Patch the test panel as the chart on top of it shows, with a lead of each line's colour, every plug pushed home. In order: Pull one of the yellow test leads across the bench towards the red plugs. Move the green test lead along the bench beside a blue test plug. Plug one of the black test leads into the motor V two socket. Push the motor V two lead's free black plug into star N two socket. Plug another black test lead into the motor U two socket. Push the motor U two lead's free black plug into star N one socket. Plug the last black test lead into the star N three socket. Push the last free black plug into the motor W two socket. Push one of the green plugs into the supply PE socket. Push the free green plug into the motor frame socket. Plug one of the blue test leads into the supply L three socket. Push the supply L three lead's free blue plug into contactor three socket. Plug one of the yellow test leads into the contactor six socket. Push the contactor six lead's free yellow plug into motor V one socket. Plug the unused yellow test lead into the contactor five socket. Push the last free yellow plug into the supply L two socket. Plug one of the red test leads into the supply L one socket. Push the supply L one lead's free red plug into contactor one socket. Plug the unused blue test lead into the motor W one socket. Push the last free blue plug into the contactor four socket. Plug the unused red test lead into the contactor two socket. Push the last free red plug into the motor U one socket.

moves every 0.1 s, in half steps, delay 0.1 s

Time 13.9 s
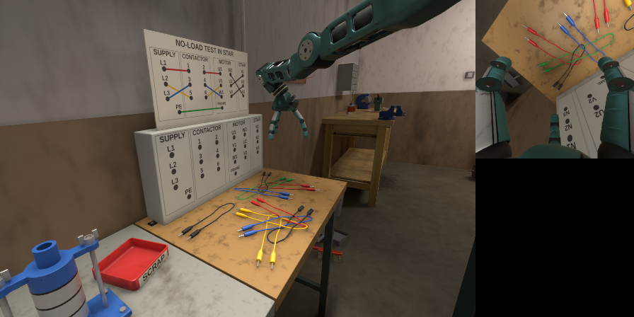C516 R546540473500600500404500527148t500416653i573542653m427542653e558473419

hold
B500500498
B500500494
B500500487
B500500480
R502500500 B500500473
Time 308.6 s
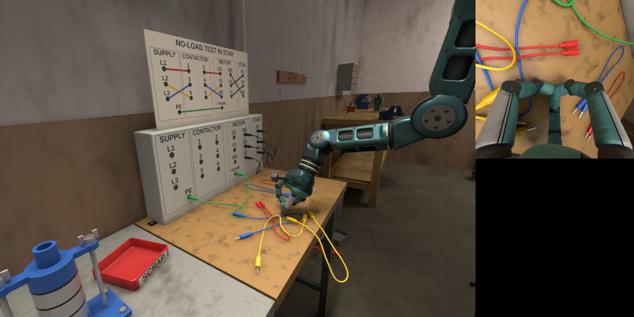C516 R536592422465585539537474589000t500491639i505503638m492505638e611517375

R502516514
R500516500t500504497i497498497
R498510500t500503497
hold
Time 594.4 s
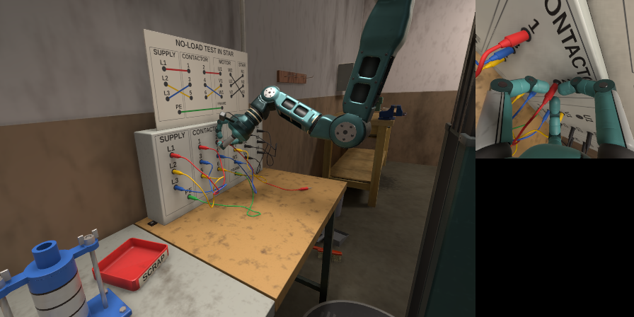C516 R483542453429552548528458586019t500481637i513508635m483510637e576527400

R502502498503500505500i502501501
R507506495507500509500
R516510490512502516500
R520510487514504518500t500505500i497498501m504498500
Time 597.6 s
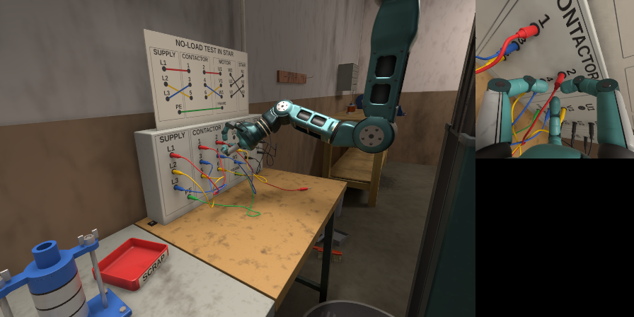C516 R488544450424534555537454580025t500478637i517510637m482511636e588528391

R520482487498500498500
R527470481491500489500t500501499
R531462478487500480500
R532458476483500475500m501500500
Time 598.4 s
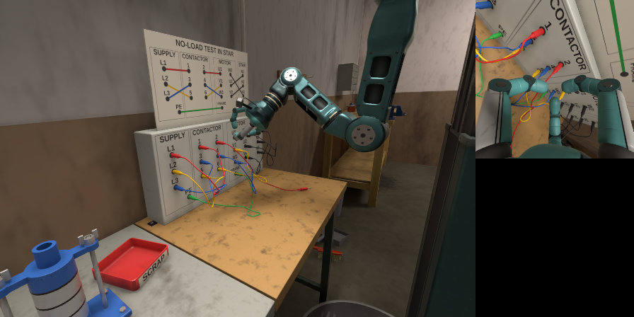C516 R500531441436561546526461588025t500479636i518510637m482510636e582528396

hold
R500498498
hold
hold
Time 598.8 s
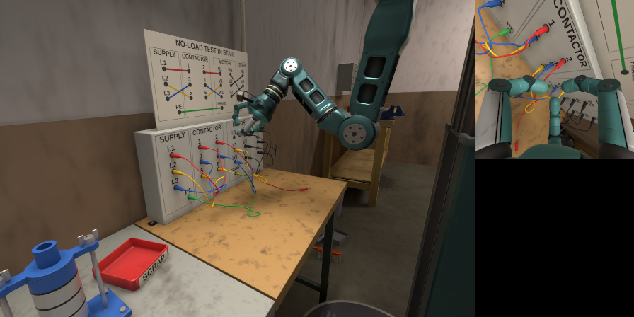C516 R501530440438565545525462589025t500479636i518510637m482510636e581528397

hold
R500496502
R500484500e500484500
R500468500e502466498
R500452500e500454500
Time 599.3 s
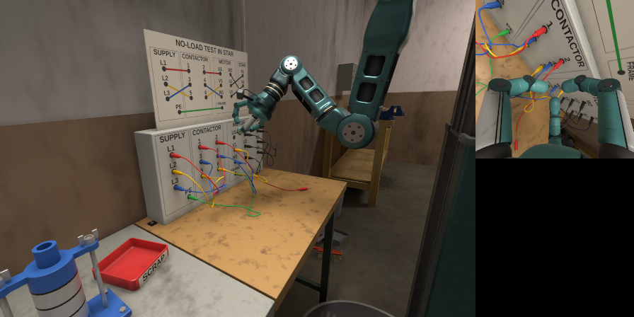C516 R501527440438564545525462589025t500479636i518510637m482510636e580527397

R500444500e495454505
R500446500e495456505
R500454500e498456502
R500460500e502456498
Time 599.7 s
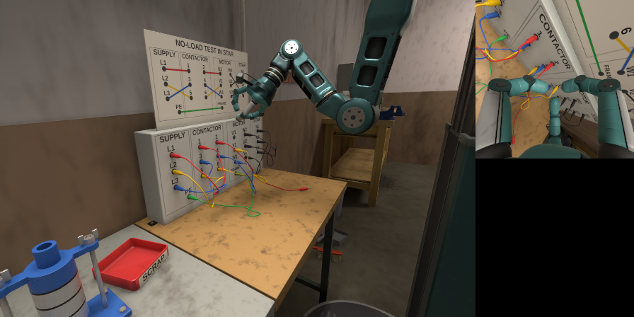C516 R501517440438565545525462589025t500479636i518510637m482510636e579517398

R500458500e502456498
R500462500e505456497
R500472500e507462493
hold
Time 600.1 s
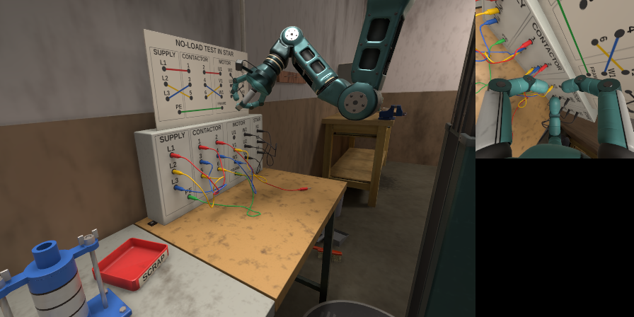C516 R501508440438564545525462589025t500479636i518510637m482510636e580508398

hold
hold
hold
hold
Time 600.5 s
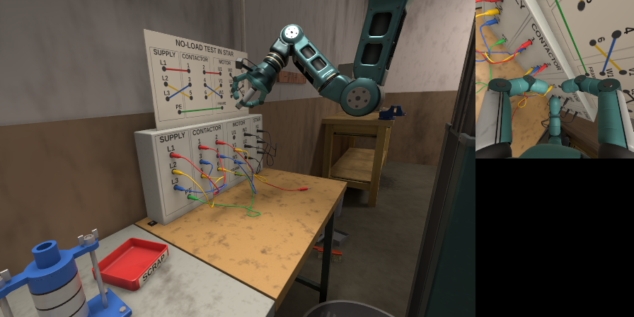C516 R501508440438565545525462589025t500479636i518510637m482510636e581506397

R514508502505490505500
R528518502515480508500
R544534506527468510500
R549546511537462507500
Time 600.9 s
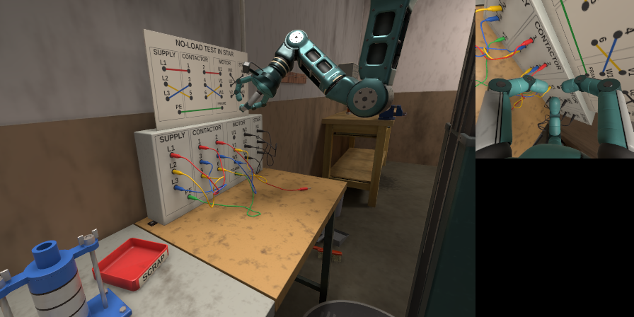C516 R504510440432559543518457588025t500479636i518510637m482510636e584506394

R549554513546458500500
R543552512553458493500
R535546511556460488500
R531540510555460481500
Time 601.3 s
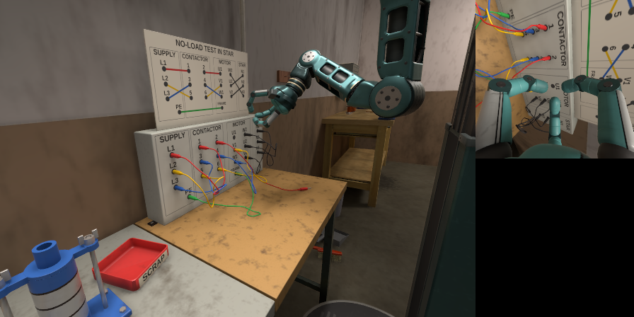C516 R514520443420546538493430571025t500479636i518510637m482510636e593506384

R527534510554458477500
R527530510550456475500
R525528509546456472500
R523528509545456470500
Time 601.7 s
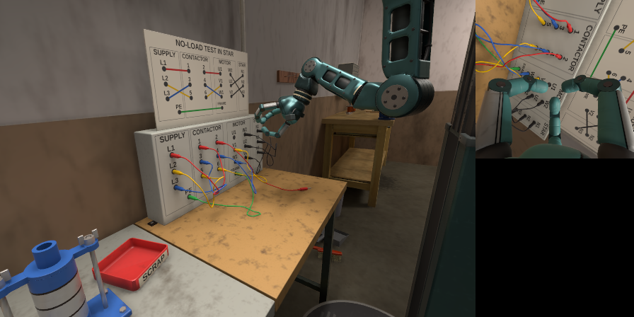C516 R520527445417546530464413535025t500479636i518510637m482510636e595505380

R521530509543454468500
R521530509541452465500
R523530511537452465500
R525532511531450464500
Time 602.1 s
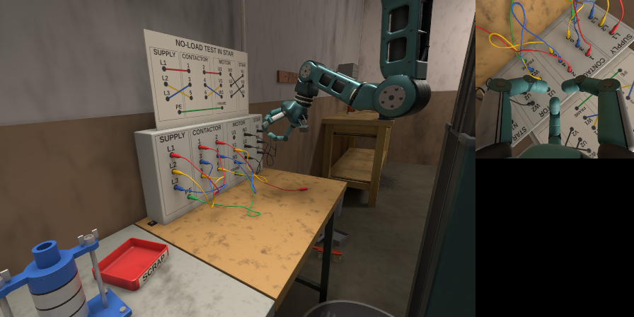C516 R525535447422560517438422488025t500479636i518510637m482510636e594506382

R527536510528450461500
R527536512526448461500
R527538512522448459500
R527540512518446458500
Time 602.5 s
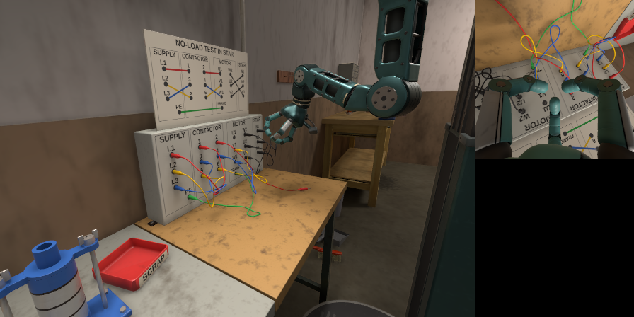C516 R530542448435576504431443455025t500479636i518510637m482510636e592506385

R527542512512446457500
R526544514508446457500
R526544514506446456500
R527544512504446458500
